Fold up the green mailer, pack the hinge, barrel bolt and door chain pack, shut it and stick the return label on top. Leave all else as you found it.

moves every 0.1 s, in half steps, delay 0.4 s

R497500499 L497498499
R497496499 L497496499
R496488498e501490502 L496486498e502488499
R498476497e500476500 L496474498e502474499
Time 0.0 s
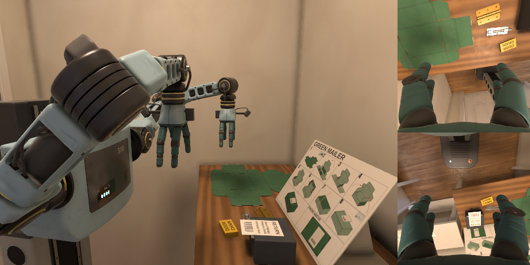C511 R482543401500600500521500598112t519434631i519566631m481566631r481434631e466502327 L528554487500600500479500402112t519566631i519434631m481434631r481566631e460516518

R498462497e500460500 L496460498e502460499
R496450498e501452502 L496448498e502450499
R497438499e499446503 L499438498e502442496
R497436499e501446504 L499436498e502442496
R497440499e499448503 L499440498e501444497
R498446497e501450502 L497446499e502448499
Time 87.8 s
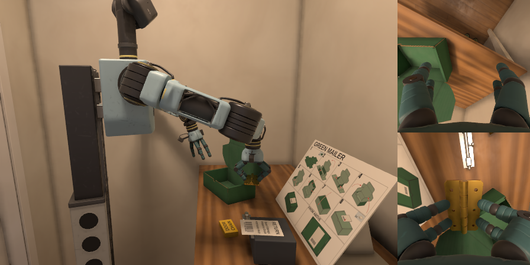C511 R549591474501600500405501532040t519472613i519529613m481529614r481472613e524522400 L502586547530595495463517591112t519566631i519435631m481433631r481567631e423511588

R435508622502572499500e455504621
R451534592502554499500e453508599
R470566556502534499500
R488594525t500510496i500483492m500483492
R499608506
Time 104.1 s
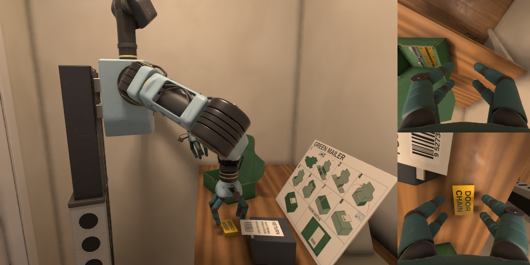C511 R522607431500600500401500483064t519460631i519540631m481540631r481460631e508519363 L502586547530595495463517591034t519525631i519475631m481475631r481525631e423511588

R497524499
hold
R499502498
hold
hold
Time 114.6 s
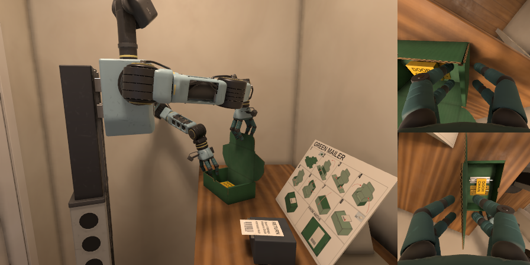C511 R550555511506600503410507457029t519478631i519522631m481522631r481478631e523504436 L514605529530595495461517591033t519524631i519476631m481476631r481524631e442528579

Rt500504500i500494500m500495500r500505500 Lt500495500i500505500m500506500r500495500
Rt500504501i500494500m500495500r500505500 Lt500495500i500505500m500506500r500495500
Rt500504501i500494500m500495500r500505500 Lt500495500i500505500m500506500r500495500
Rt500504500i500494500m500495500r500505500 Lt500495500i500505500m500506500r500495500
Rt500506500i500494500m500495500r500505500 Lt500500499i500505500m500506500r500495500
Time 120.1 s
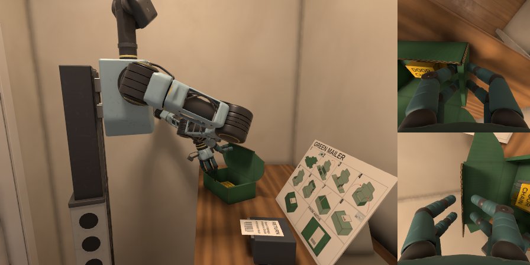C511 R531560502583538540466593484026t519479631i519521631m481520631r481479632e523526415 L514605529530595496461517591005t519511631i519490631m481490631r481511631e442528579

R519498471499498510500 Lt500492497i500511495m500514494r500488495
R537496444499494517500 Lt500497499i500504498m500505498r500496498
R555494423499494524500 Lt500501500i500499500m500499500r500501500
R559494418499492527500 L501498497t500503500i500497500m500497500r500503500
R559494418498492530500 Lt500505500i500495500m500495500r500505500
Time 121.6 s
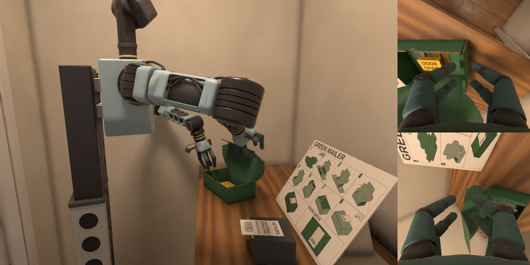C511 R555560470551572548430566475026t519479631i519521631m481521631r481479632e517506369 L511591531532595494468517593026t519521631i519479631m481478631r481522631e437521584

R534522526498482566500 L537426581504600473500
R529524529500482565500 L550448551504602473500
R524526529501484559500 L561468524502600474500
R513530527501488545500 L568484505502600474500e584526490
R505534526500492529500 L568496494503594476500
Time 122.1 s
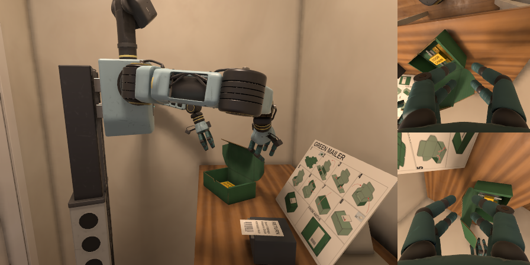C511 R563564472510587549411530465026t519479631i519521631m481521631r481479632e522504379 L514572552535590474533515593026t519521631i519479631m481479631r481522631e424507588

R495538522500496514500 L556514482504570481500
R490538521e503518537 L539532472503544486500
R486540519e502516528 L526548466
R486536519500502500500e501510523 L517552465502508496500
R489526512e500512519 L510540475502502499500
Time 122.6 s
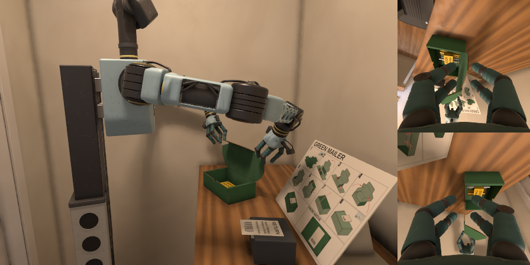C511 R565571479477585548410501456026t519479631i519521631m481521631r481479632e527511396 L528569554524585453586503550026t519521631i519479631m481479631r481522631e439512586

hold
R497504499 L501506494
hold
hold
hold
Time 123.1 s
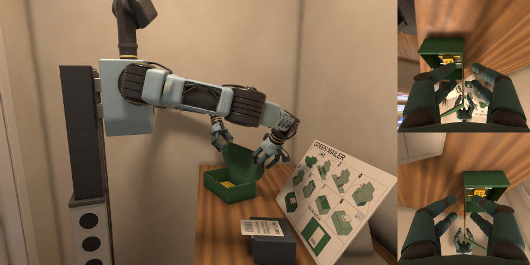C511 R563578482477585548410500457026t519479631i519521631m481521631r481479632e527513400 L532578548522585452591500542026t519521631i519479631m481479631r481522631e445516583

Rt500505500i500496500m500496500r500506499 Lt500495500i500504500m500505500r500495500
hold
Rt500505500i500496500m500496500 Lt500495500i500504500m500506500r500495500
Rt500505500i500496500m500496500r500505500 Lt500495500i500504500m500506500r500495500
Rt500505500i500496500m500496500r500504500 Lt500495500i500504500m500506500r500495500
Rt500505500i500496500m500496500r500504500 Lt500495500i500504500m500506500r500495500
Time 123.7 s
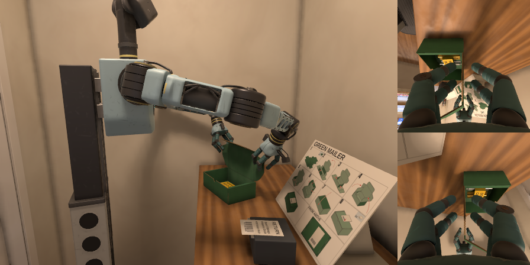C511 R563578482477585548410500457023t519481631i519520631m481519631r481481631e527513400 L532578548522585452591500542022t519519631i519480631m481480631r481520631e445516583

Rt500505500i500496500m500496500r500505500 Lt500495500i500504500m500506500r500495500
Rt500505500i500496500m500496500 Lt500495500i500504500m500506500r500495500
Rt500505500i500496500m500496500r500504500 Lt500495500i500504500m500506500r500495500
Rt500505500i500496500m500496500r500504500 Lt500495500i500504501m500501500r500495500
Ri500496500m500496500r500505500 Lt500500499i500504500r500495500
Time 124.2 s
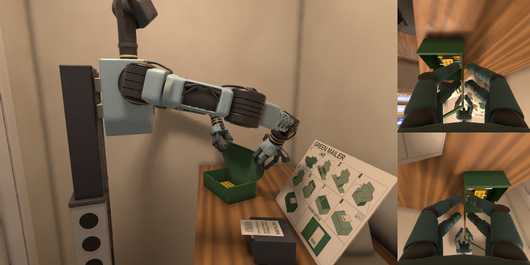C511 R563578482477585548410500457009t519489631i519514631m481514631r481488631e527513400 L532578548522585452591500542009t519511631i519486631m481489631r481513631e445516583

Rt500500499i500501500m500496500r500502500 Lt500501499i500502500r500499500
Rt500503498i500496498m500496498r500503498 Lt500494497i500507496m500511495r500493496
Rt500508496i500488495m500489495r500510495 Lt500489495i500514493m500518492r500486492
Rt500513494i500482491m500483491r500517491 Lt500485494i500519490m500522489r500480489
Rt500513494i500481491m500482490r500518490 Lt500487494r500481490
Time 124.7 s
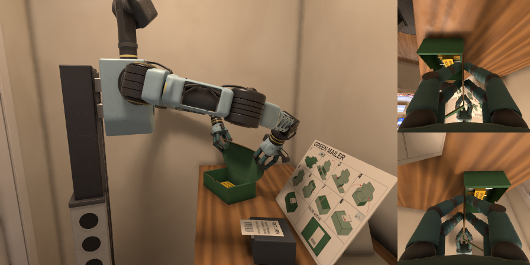C511 R563578482477585548410500457000t519494632i519511631m481509631r481493631e527513400 L532578548522585452591500542001t519507631i519490632m481491632r481507632e445516583

R495498496502508499500i500482491 L492498496498490497500m500521489
R487500492509524499500m500483491 L486498493494474494500
R475502488518546498500 L474500486488452486500
R463504484528568498500 L465504480486432478500
R456504484528580496500e469488396 L461506473486420476500
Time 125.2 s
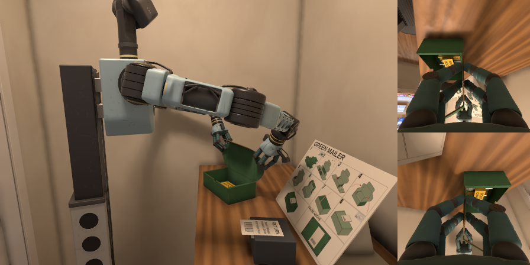C511 R563578482477585548410500457000t519495630i519509630m481508630r481494630e527513400 L532578548522585452591500542000t519505630i519491631m481493631r481506631e445516583

R453506490524580496500e474482421 L464506467488420479500
R453506498519578497500m500479489r500514492e474502443 L471506464491422482500i500517492r500484491
R453508505518576498500e469540461 L476506461492424484500
R453508512518580495500 L481506457493420483500e485554484
R455508515521584491500 L485506455493416478500m500524487e503580472
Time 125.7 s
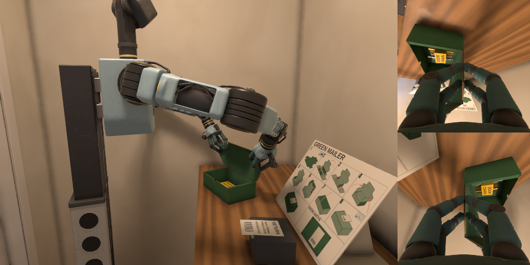C511 R558579480503578563400507497000t518495630i519508630m481510631r481496630e522512380 L527579545551578463565494576000t519505630i519492630m481491632r481505630e428513587

R458506520524592489500 L491506453492408474500
R460506526527598487500 L496506450491402472500
R461504531530600487500 L500504450490400471500
R460508526533592485500 L497508452492408467500
R459518510534562472500e454580564 L482520462500438457500
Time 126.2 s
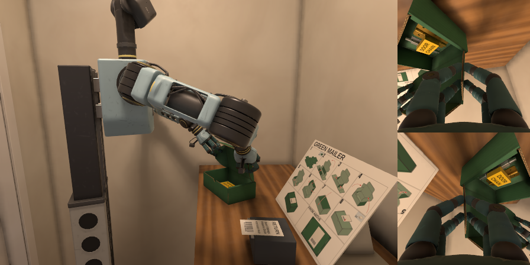C511 R549581481542571557415508553000t519495630i519509630m481509631r481495630e515526377 L522581537571571497512492599000t519505630i519492630m481492632r481506631e426524584

R456532495532532457500 L467532469513468448500
R457540485530510447500 L460540476523490444500
R460544483527502444500 L462546479527498444500
R467548486527500444500 L469550482527500444500
R472544490525498450500 L476546485525502450500
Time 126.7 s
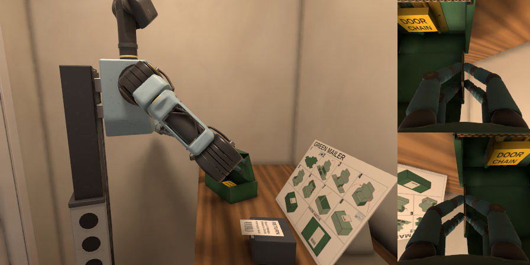C511 R542584485578554533461498592000t519495630i519509630m481509631r481495630e506546391 L521583530575554539453502588000t519505630i519492630m481493632r481506631e432548566

R481530493517498467500 L483530489516502466500
hold
R494502499 L495504496
Rt500511495i500483492m500480488r500515493
hold
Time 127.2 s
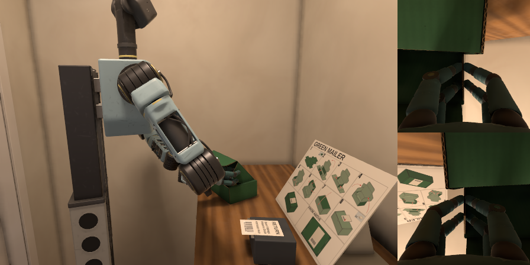C511 R536593482592513538462495593000t519495630i519509630m481508631r481495630e497554393 L515592526587513547452504588000t519505630i519492631m481493632r481506631e428555558

Lt500489495i500516492m500521488r500484492
L496498498t500495498i500507497m500510496r500493497
L492498496t500501500i500499500m500499500r500501500
L486498493t500503500i500497500m500497500r500503500e501500502
L478498488t500504500i500496500m500496500r500504500e498500501
L460494486497506502500t500512500i500488500m500487499r500511500
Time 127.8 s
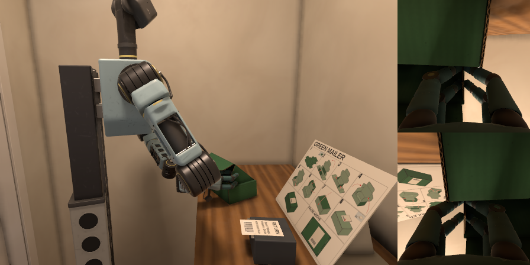C511 R535593482592509539462495592000t519495631i519509630m481508631r481494630e497554394 L514593526588509547453505588000t519505630i519491631m481493632r481506631e428555557

L437492489493516507500t500513499i500492500m500490499
R497498499501500497500 L434488524485540517500t500512499
L450484569477568530500t500504500m500498499r500503500
L479478595462578544500t500499501
L504472593452570558500
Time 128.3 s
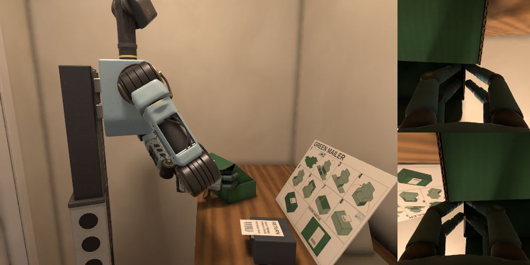C511 R535593482592510539462495592000t519495631i519509630m481508631r481494630e497554394 L511593524588509546453505588009t519512631i519487631m481488632r481512631e427555558

L518468567452548558500
L525468538463528549500t500499500
L527474518470516539500
L529478512474510534500
L531480511476506533500
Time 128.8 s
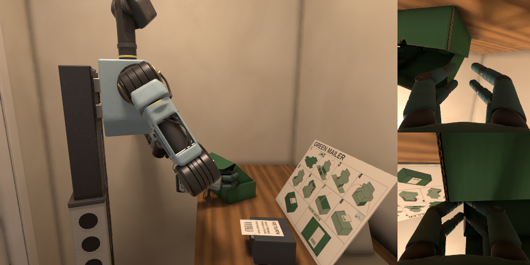C511 R535593482592509539462495592000t519495631i519508630m481508631r481494631e497554394 L504590537591541497493521597023t519520631i519481631m481481631r481519631e414517585

L532478508478506532500
L534478504479504533500
L537478502480504535500
L538480499479504538500e557488506
L537480497480506539500
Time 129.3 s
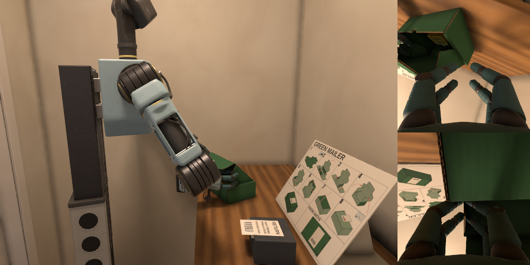C511 R535593482592509539462495592000t519495631i519508630m481508631r481494631e497554394 L510586542574563477494540591022t519519631i519481631m481481631r481519631e415509587

L546478486484504544500
L573476459503498563500
L600474429522490577500
L610474408536488579500
L599480399537488567500e721486388
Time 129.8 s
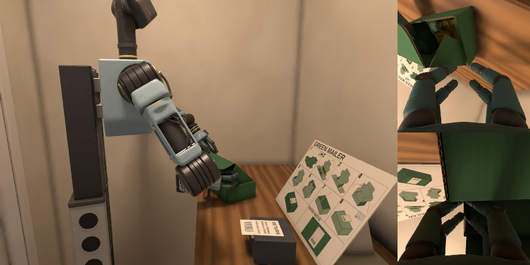C511 R535593482592510539462495592000t519495631i519508630m481508631r481494631e497554394 L518582543555576465484550585022t519519631i519481631m481481631r481519631e426506588

L569490394526492540500
Ri500484492m500479487r500516491 L538502405
L504516433
L485522462
L483518485
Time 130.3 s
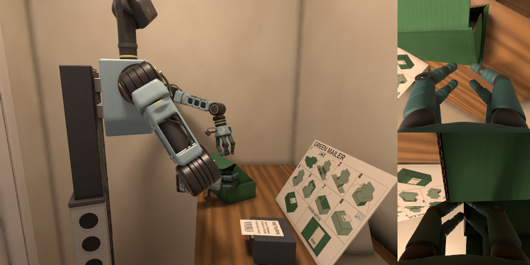C511 R535594482592510539462495592000t519495631i519508630m481508631r481494631e497554394 L537579528511597480460523589022t519519631i519481631m481481631r481519631e469506573

hold
L496502498
hold
hold
hold
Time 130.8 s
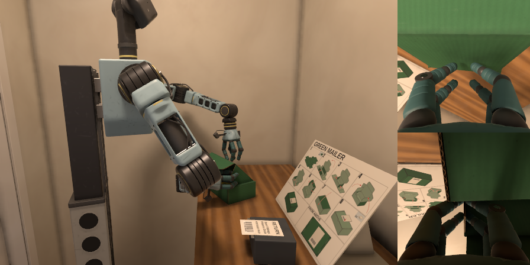C511 R535593482592510539462495592000t519495631i519508630m481508631r481495631e497554394 L538582516508598484458517589022t519519631i519481631m481481631r481519631e473508568

hold
hold
L497500499
hold
hold
L497498499
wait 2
R496498498t500507497i500490496m500486493r500510495
R492498496t500502499i500498499m500496498r500502499
R486496493t500498500i500502500m500502500r500498500
R473496489t500496500i500504500m500503500r500497500
R448494479t500492500i500506500m500506500r500493500e491502487
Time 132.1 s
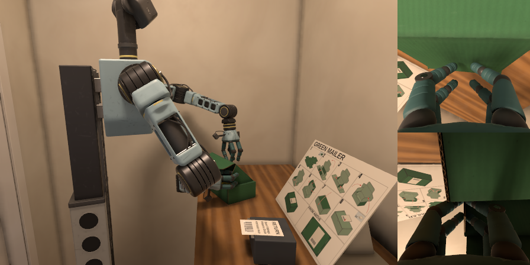C511 R535593482592510539462495592000t519495631i519508630m481508631r481495631e497554394 L538582516508598484458518589022t519519631i519481631m481481631r481519631e473508568

R424490469500500500500t500487500i500510501m500511500r500487500
R410480466496500508500i500507500m500507500r500488499
R411472470490500521500t500494500i500504500r500493499
R431454493478498546500t500499500m500501500r500498500e497492473
R449440514465496571500e514488493
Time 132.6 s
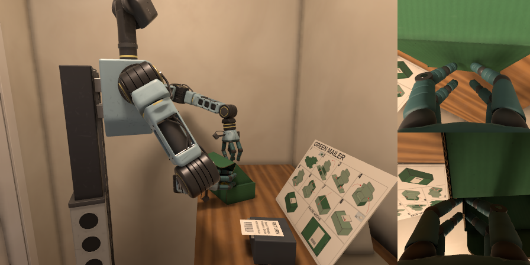C511 R529593480592509539462495592008t519488631i519513630m481513631r481489631e495555391 L538582516508598484458518589022t519519631i519481631m481481631r481519631e473508568

R463428531458494588500e527492526
R465424538455492595500e530500564
R465428542455490592500
R470434549460490584500
R484456566470490560500
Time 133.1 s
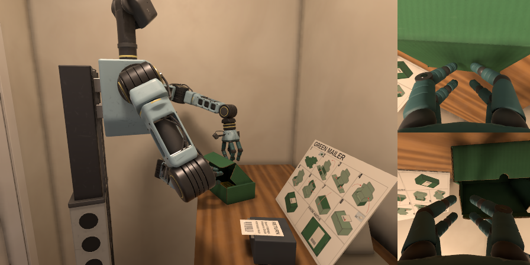C511 R515587476587534536462497593022t519480631i519519631m481519631r481480631e493554386 L538582516508598484458518589022t518519631i519481631m481481631r481519631e473508568

R499478578483494535500
R505494562
hold
hold
hold
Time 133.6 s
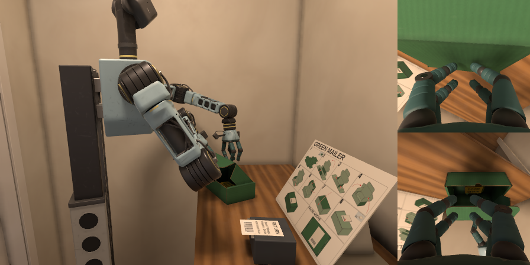C511 R508574486546586521458500591022t519481631i519519631m481519631r481481631e498555405 L538582516508598484458518589022t519519631i519481631m481481631r481519631e473508568

hold
hold
hold
hold
R497500499
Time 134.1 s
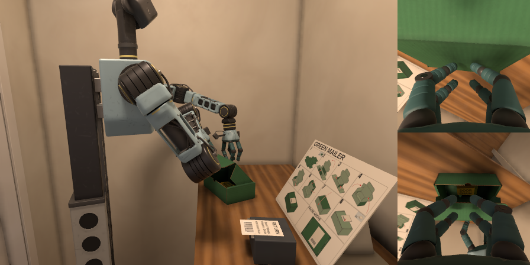C511 R509574494540590518457501590022t519481631i519519631m481519631r481481631e499554414 L538582517508598484458518589022t518519631i519481631m481481631r481519631e473508568

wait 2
R499528503500502500500 L492502496500502500500
R503556505502504499500 L487504492500504500500
R505570504504504495500 L484506491
R507564503505504489500 L487506492
R509558503506502487500 L488508493
R515552504507500486500 L489508495
R518550505507500486500 L489510495
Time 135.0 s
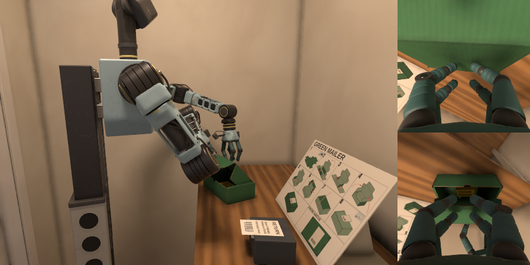C511 R510580495541590518458500591022t519481631i519519631m481519631r481481631e497555413 L537583516507598484459518590022t518519631i519481631m481481631r481519631e473508568

R516544506507500488500 L488512493
R508540502504500492500 L486516493t501501500
R499536498 L483522492
R492532496m500501501 L483524492
R488528493 L484524491
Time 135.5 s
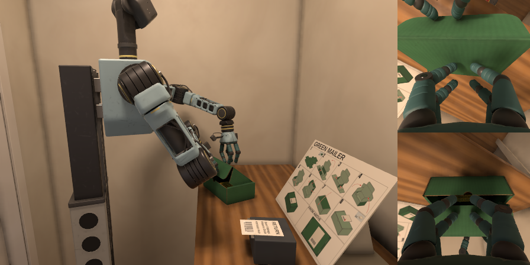C511 R512592496549584522460500591022t519481631i519519631m481519631r481481631e495556409 L535585515507598484460518590022t518519631i519481631m481481631r481519631e472509569

R476512489 L484524491
R466498482 L484526491
R468486478m500501500 L486530493
R478484474 L488532493t501502501
R486486471m500500499 L491530494
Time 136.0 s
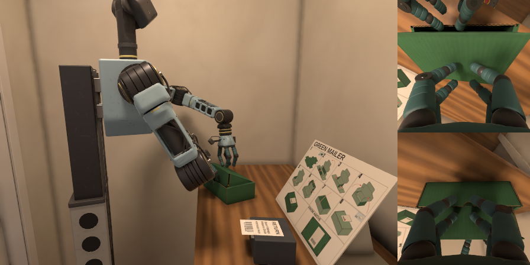C511 R512599496551583523459500591022t519481631i519519631m481519631r481481631e494558407 L532589514507598484460518590021t519518631i519481631m481481631r481519631e472511569

R488486472 L492528496t500502501
R488486472m500499500 L493524497
R490486471 L496518498
R490486471
R491486472 Lr500501500
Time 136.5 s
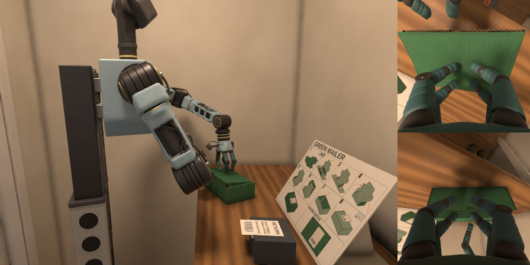C511 R507597492551583523459500591022t519481631i519519631m481520631r481481631e493558404 L530594513507598484459518590022t519519631i519481631m481481631r481519631e472513568

R494490480 Lt499500500
hold
hold
L499504498t500499500r500502501
hold
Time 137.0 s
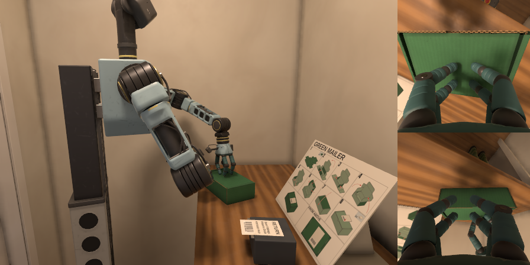C511 R505594485551583523459500591022t519481631i519519631m481519631r481481631e492557398 L530597513508598484459517590022t519520631i519481631m481481631r481518631e472515568

Lr500503501
R500498471511510495500t500498500i500503500m500502500r500498500 L498500497
R504496418532526483500 L498492497
R503494371551542476500e463464347 L502476499r500504502e502484503
R503490345562550471500i500501500e454442329 L511454505500498500500
R501488339564554470500e450424341 L520436513r500500501
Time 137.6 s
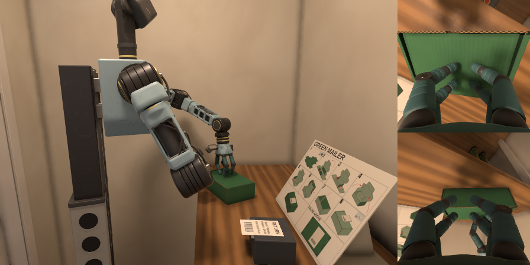C511 R505593484552582523461499592022t519480631i519519631m481519631r481480631e492557397 L530597513508598484459517590022t518519631i519481631m481481631r481518630e472515568

R501486341566554469500e451416364 L528426520r500498499
R505490348567554470500e457420394 L523438521r500498499
R509496355572556471500e464434423 L516460513
R515508367576558476500e474456453
R524516384578560480500
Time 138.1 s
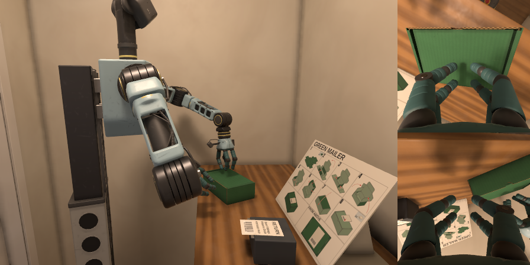C511 R507591453575559530491464593026t519479631i519521631m481521631r481479631e483545364 L532588514508598484459517589022t518519631i519481631m481481631r481520632e472510569

R530524396580562483500
R534528406582564486500
R536530409585564487500
R536532409585564487500
R531526424570554490500
